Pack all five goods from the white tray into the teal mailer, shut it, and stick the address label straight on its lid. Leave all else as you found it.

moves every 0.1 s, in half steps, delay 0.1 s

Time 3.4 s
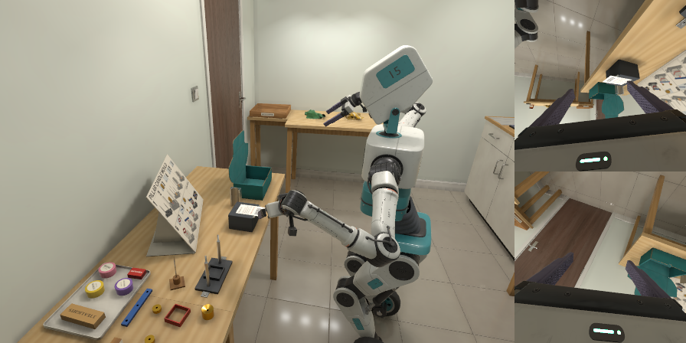C525 R601625700431561539474529408128e718609675 L520663505485561578404509474128e595656439

hold
R495504496490500503500 L491484505
R489512488477498507500 L478456509
R481520481464498514500 L464428517
R475526473453498518500 L453408522
R472528467447498519500 L449398524
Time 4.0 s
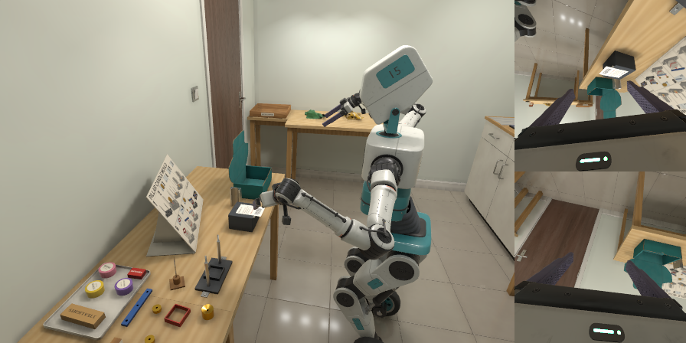C525 R598628697426563525473507404128e718610675 L514651508486561578404510475128e589647438

R469528466443500520500 L448398525
R469526466443502520500 L456414523
R469524466444502522500 L466438517
R469524466444504522500 L479466511
R469524466445508520500 L493486504
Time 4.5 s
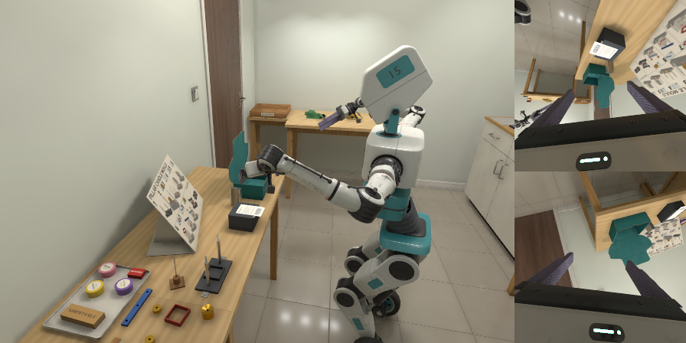C525 R589635688414551493477450416128e719614675 L502628514486561578404510475128e579617441

R466524466445510520500
R465522466445512520500
R462522466445514515500
R462522466444518513500
R461524464445520511500
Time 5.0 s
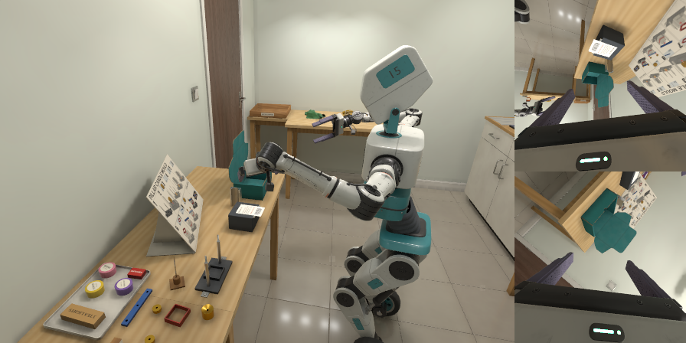C525 R579642678406528482482411458128e718618677 L502628514485561578404509474128e578615442

R459522465445522506500
R458520467449522502500
R462518470455522501500
R465514471457522500500
R466514473457520495500
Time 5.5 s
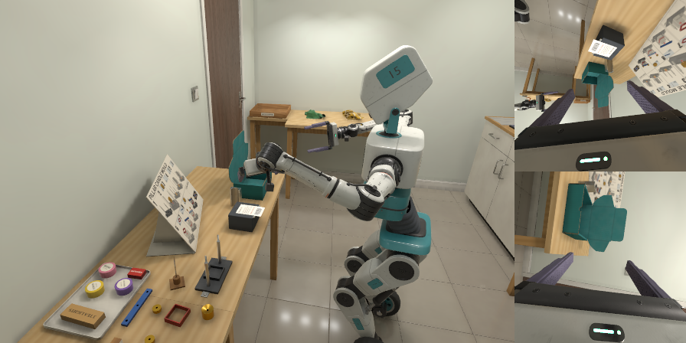C525 R568647669402517492483402509128e709620683 L502628514485561578404509474128e578615442

R466516473457520491500
R466516473459520485500
R468514469459520478500e438562523
R471514466459518474500e424560519
R473512460457518468500e402556515
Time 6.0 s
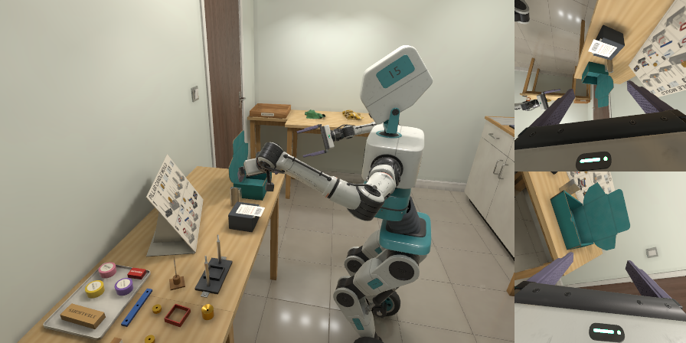C525 R559651661404529502476417551128e694632690 L502628514485561578404509474128e578615442

R475512457454518463500e386546510
R478506453457518461500e377526505
R482506453458516459500
R484504452458516459500
R487500453460516458500
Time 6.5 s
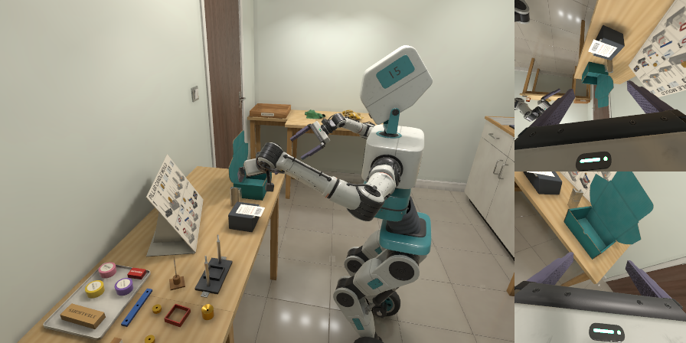C525 R553653648421562497464457583128e663642692 L502628514485561578404509474128e578615442

R490500454463514458500
R491498457466512464500
R495498469475508473500
R496498479484506481500
R497498490491504491500
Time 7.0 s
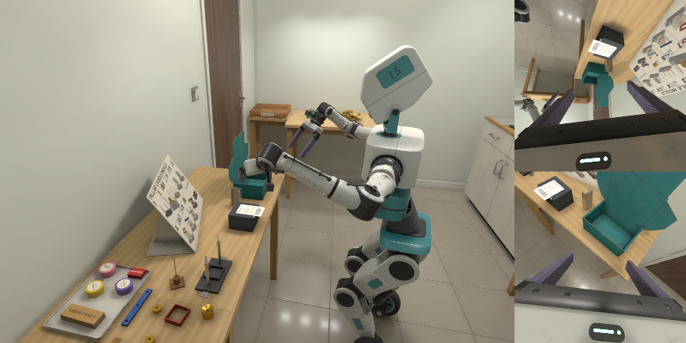C525 R550653637444581482466497594128e639639687 L502628514485561578404509474128e578615442

R499500498
hold
hold
R500498500
R500488500e503484501 L498488501e498492501
R500472500e503468501 L500472500e498474501
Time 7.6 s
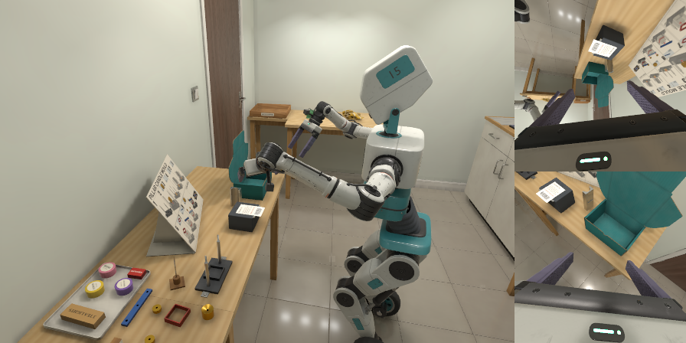C525 R550652636446582481467500594128e637638686 L502628514485561578404509474128e578615442

R500458500e500458500 L502458499e500460500
R500450500e497454499 L500448500e499452503
R500452500e497456499 L498454501e499454503
R500460500e500462500 L500460500e500462500
R500462500e500462500 L500462500e500462500
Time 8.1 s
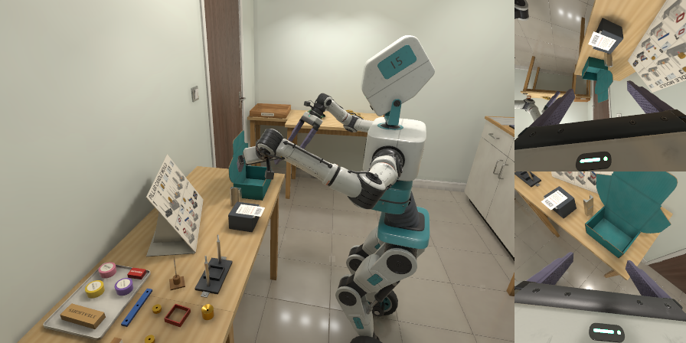C525 R550641636446582481467500594128e637627686 L502616514485561578404509474128e578605442

R500464500e500464500 L500464500e502462499
R500474500e504468500 L500472500e501470497
R500488500 Le501486497
hold
hold
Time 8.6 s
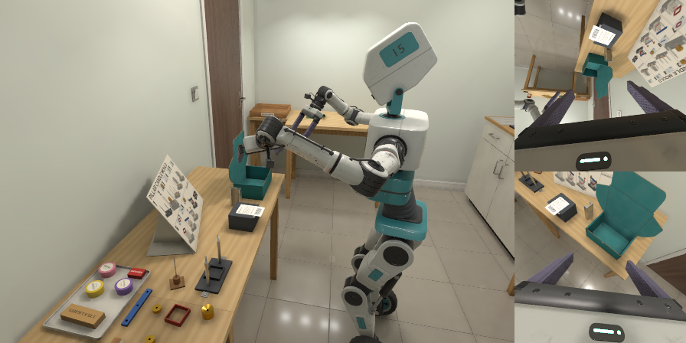C525 R550633636446582481467500594128e638618686 L502608514485561578404509474128e578596442

hold
hold
R500500500
B500500505
B500500513
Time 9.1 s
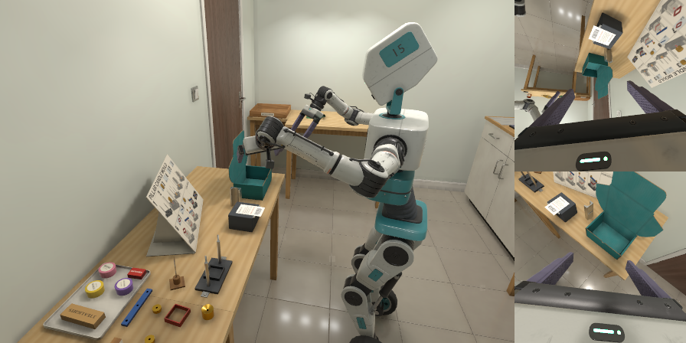C525 R550633636446582481467500594128e638619686 L502608514485561578404509474128e578597442

B500500522
R499500498 L501500497 B500500531
B500500539
B500500546
R499498498 B500500553
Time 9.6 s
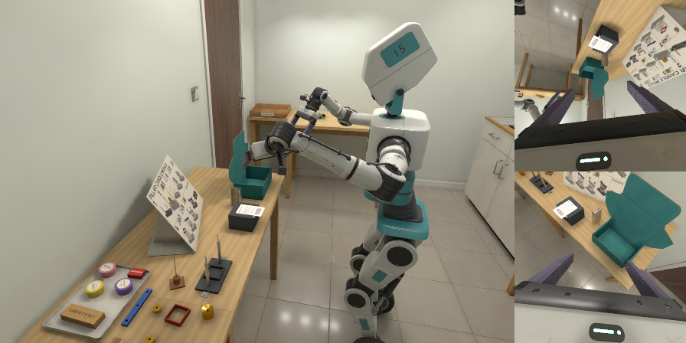C525 R543633626448582476458500591128e625619684 L507608499478561576407509465128e590597435

B500500560
L501500497 B500500565
R501500497500498500500 B500500569
B500500573
R500500500 B500500577
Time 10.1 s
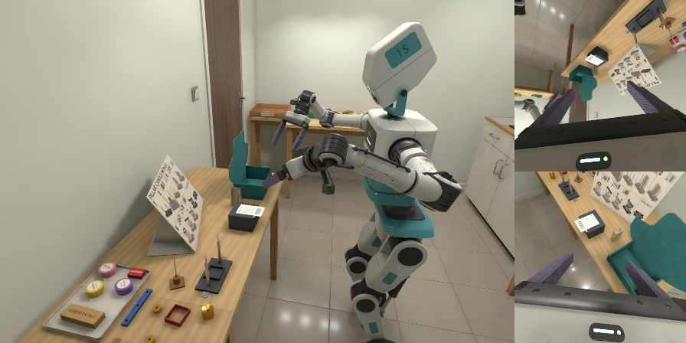C525 R530633597456582464437500578128e596619673 L524608465460561569418509444128e620597423

B500500579
B500500579
B500500579
B500500579
B500500577
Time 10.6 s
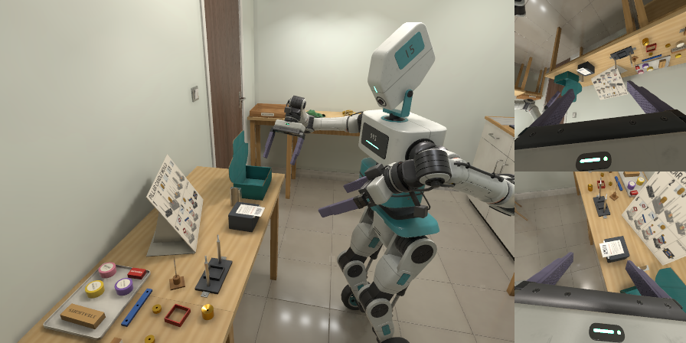C525 R523633557469582452416500555128e564619649 L558608430441561554438509422128e662597418

B500500574
B500500571
B500500566
B500500560
B500500554
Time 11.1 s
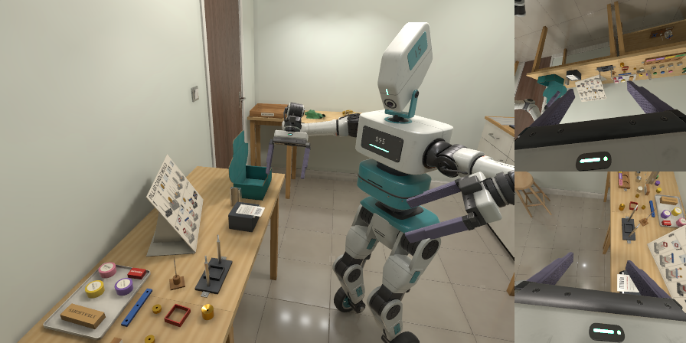C525 R529633520483582445404500529128e541619620 L598608408429561535463509408128e701597426

B500500548
L498500501 B500500540
R499500503 B500500532
B500500524
L498500501 B500500516
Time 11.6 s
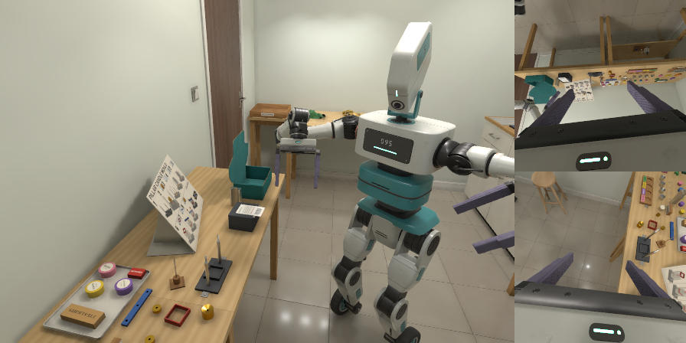C525 R537633498493582443401500512128e532619599 L624608400424561522479509403128e723597436

R498500501500502500500 L496500502 B500500507
B504500501
B512500499
B521500500
B531500501
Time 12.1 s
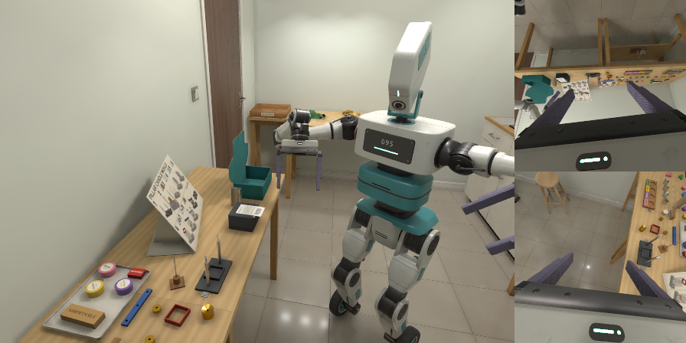C525 R537633494494582443401500510128e529619594 L627608398423561520482509402128e724597436

B540500501
B547500500
B553500500
L499502498 B559500500
B563500501
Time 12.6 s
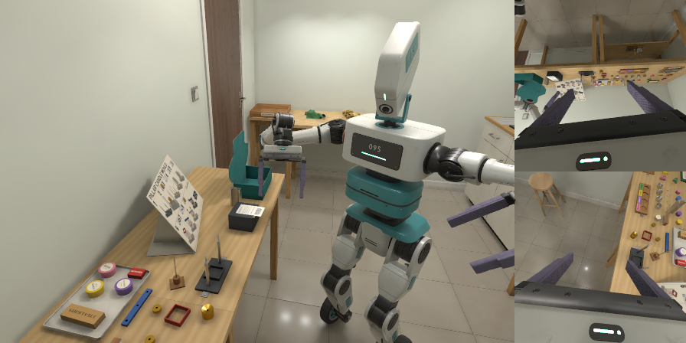C525 R519633479494582443401500510128e511619579 L609608384423561520482509402128e707597422

B565500501
B566500500
B566500500
B565500500
B562500501
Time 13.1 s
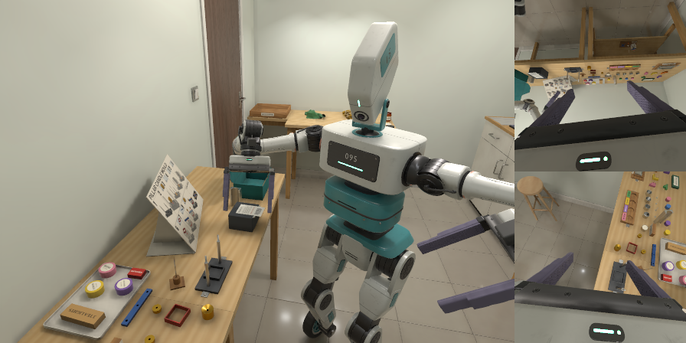C525 R491633456494582443401500510128e483619556 L581609360423561520482509402128e679597399

B557500501
B551500500
B544500500
B536500500
B528500500
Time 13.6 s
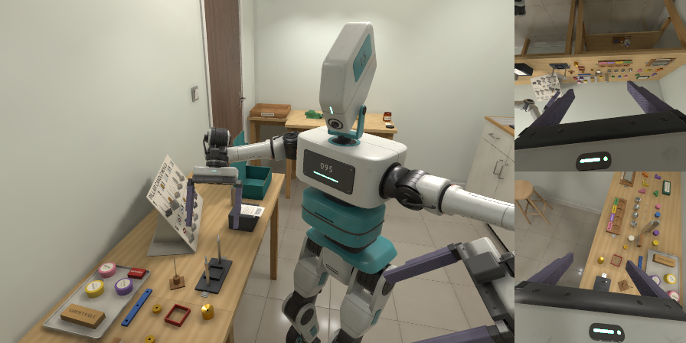C525 R467633436495582443400500510128e459619536 L557609341423561520483510402128e655597379

B519500500
B509500500
B502500499
B499500495
B500500490
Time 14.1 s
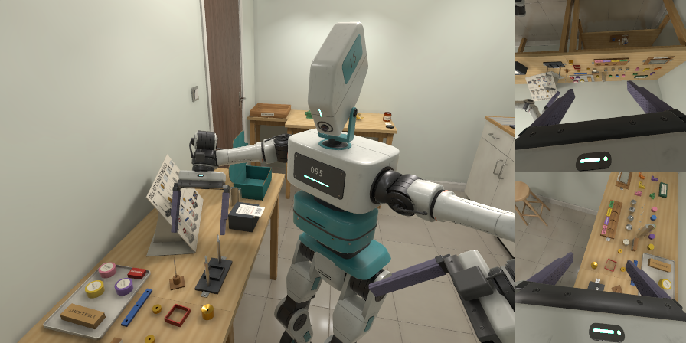C525 R460633430495582443400500510128e452619531 L550609335423561520482510402128e648597374

B500500484
B501500479
B501500474
R499500503 L498500501 B500500469
B500500464
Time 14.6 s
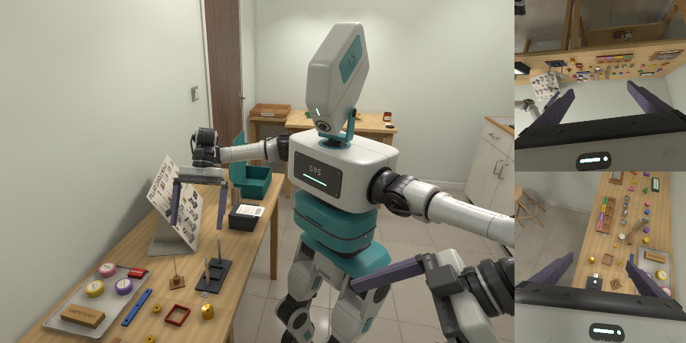C525 R456633439490582444401500517128e455619539 L540608337425561525476509403128e640597369

B500500460
B500500456
B500500451
L498498501 B500500447
B500500443
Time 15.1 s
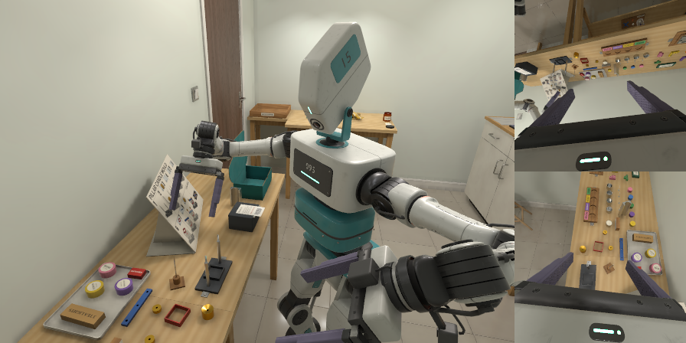C525 R449633459481582446405500532128e465619559 L515609345430561537460510409128e619597360

B500500439
B500500436
B500500433
R501500502 L500500500 B500500430
B500500427
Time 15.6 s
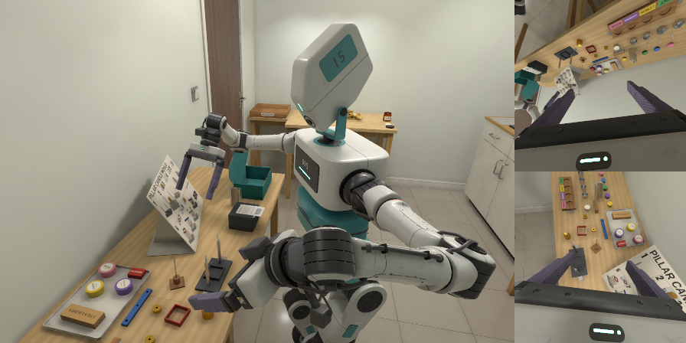C525 R445633491469582452416500554128e484619584 L481608365441561553440510421128e586596354

B500500424
B500500422
B500500421
B500500420
L500500500 B500500418
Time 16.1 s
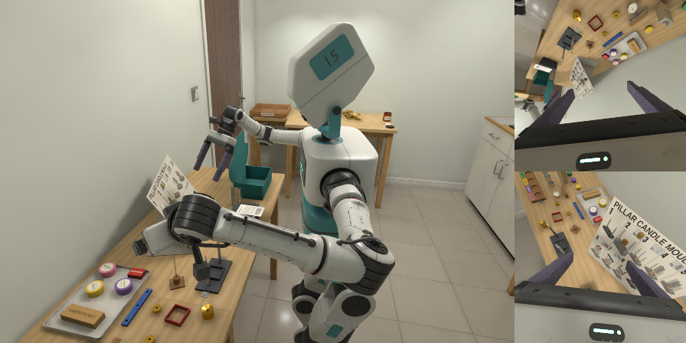C525 R450633530456582463436500576128e515619607 L448609399459561568419510442128e545596358

B500500417
B500500416
B500500416
B500500416
B500500417
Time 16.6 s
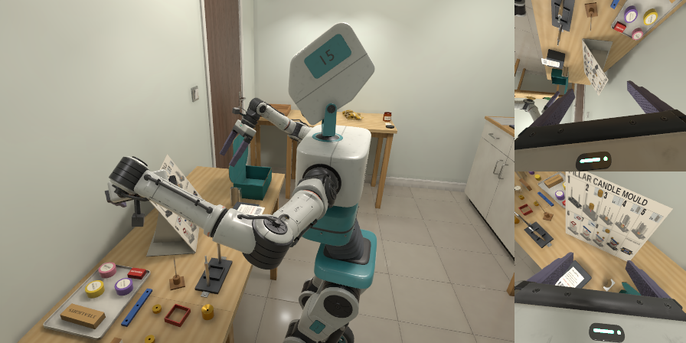C525 R469633568447582479463500593128e555619621 L425609445483561577405510471128e503596375

B500500417
B500500418
B500500420
B500500422
R500500500 B500500423
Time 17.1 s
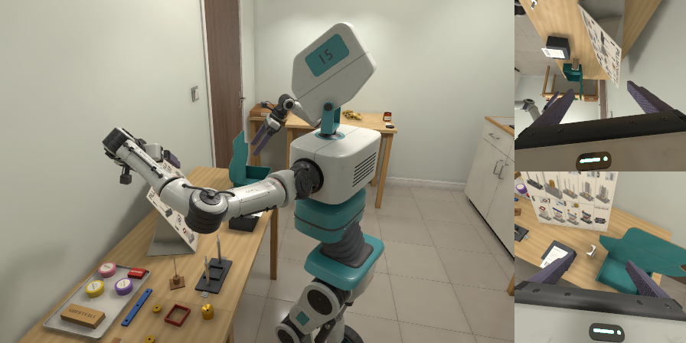C525 R499633599443582497495500600128e597619622 L417609496508561579401510503128e470596405

B500500425
B500500428
B500500431
B500500434
B500500437
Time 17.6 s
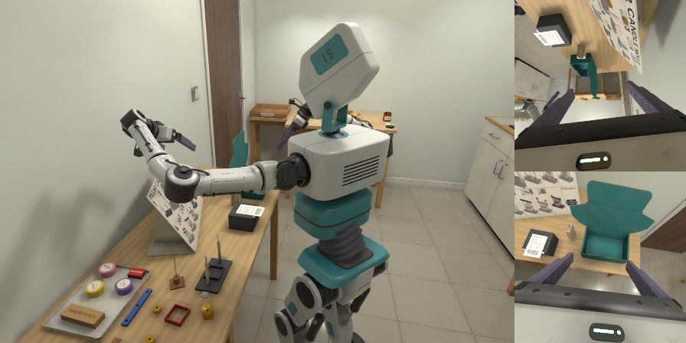C525 R532633617444582513523500597128e633619610 L425609541530561573405510531128e450596439

B500500441
B500500444
B500500448
L499500498 B500500453
R498500501 B500500458
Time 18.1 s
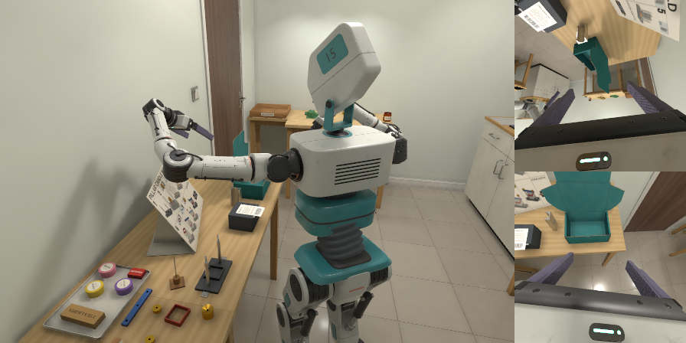C525 R562633623449582526545500589128e658619595 L440609574546561565415510551128e441596469

B500500462
B500500466
B500500471
R499500498 B500500476
L499500498 B500500481
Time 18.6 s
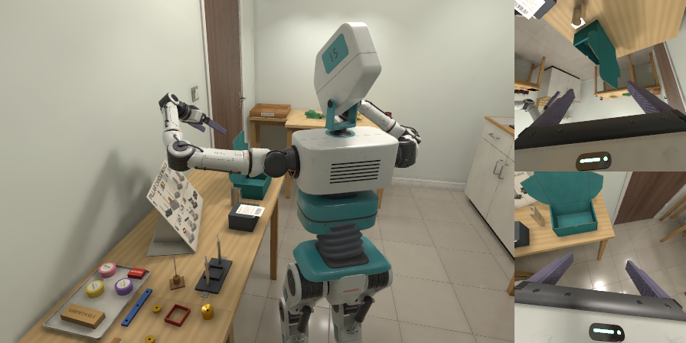C525 R580633624453582533557500582128e672619582 L453609593555561557423510563128e439596488

B500500486
R498500501 L497500499 B500500491
hold
hold
hold
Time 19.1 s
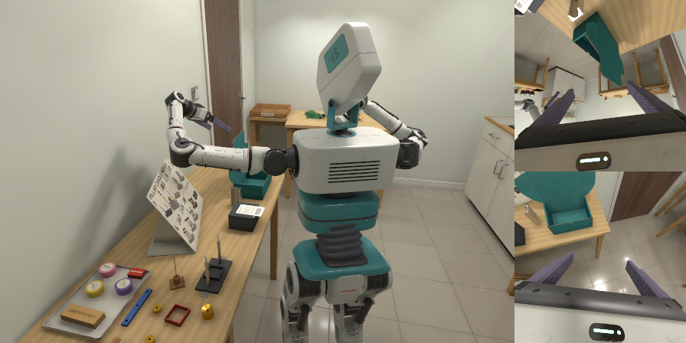C525 R586633624455582535561500579128e676619578 L457608598557561555426509567128e439597495

hold
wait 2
L498500501501500502500
L496500500503502505500
L493498499503504510500
L491496500505504513500
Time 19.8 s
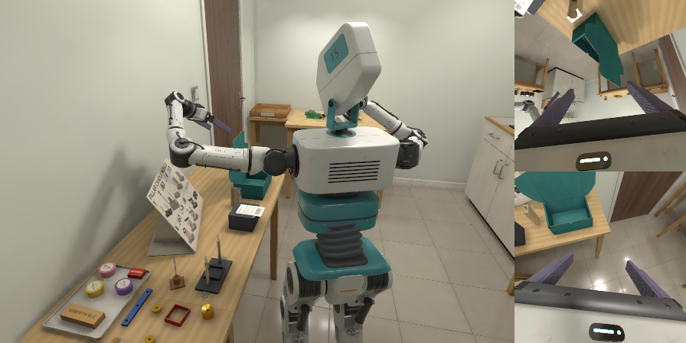C525 R586633624455582535561500579128e676619578 L457609598556561555426507567128e439597495

L488496499506506517500
L484496499508508520500e503484496
L478494498508508525500e503480494
L473492496509508531500e504480491
L468490494510510533500e505476493
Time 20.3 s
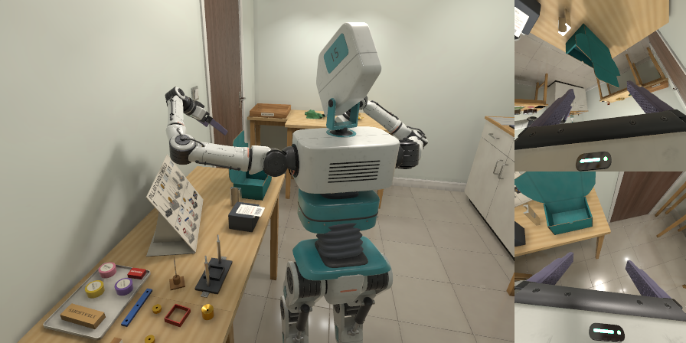C525 R586633624455582535561500579128e676619578 L453607598548567556431490571128e439593494

L462486492509510536500e506476490
L455484487509510540500e505478488
L449482484510512542500e507476483
L442478478509512543500e510472479
L433474471506510546500e511472474
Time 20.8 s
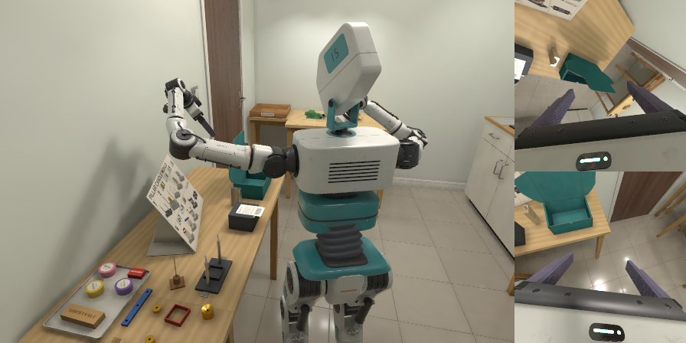C525 R586633624455582535561500579128e676619578 L441603595528575559448460575128e441587491

L427470463505510549500e511478469
L422468455503508550500e511480465
L417468444501508549500e513484460
L413466432496506549500e515484459
L410468423494504548500e517486455
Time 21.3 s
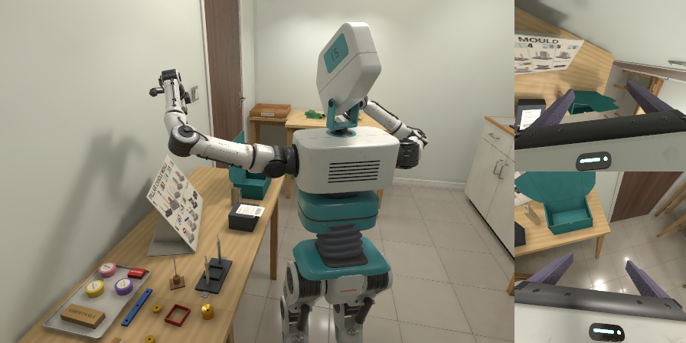C525 R586633624455582535561500579128e676619578 L420595583498579562480439577128e444582482

L408470413493504547500e517492451
L409474403489502544500e518498448
L411480393485500541500e520502447
L415488384484500538500
L421498379482498534500
